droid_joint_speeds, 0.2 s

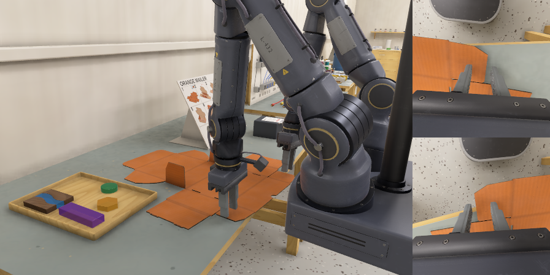R joints -16 37 -22 137 -8 8 7, 301 -178 29, 0 11 -99, 0 99 11, 32. L joints -7 35 -14 136 -37 10 33, 302 187 29, 0 -11 -99, -1 99 -11, 32. Torso joints 515. Base. Camera -119 885 462, 56 -78 -29, -81 -59 2

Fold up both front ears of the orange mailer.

[0.10, 0.23, 0.06, -0.03, 0.01, -0.21, -0.01, 0.71, -0.09, 0.27, -0.17, -0.03, -0.05, -0.27, 0.07, 0.71, 0.000, 0.000, 0.000, 0.00]
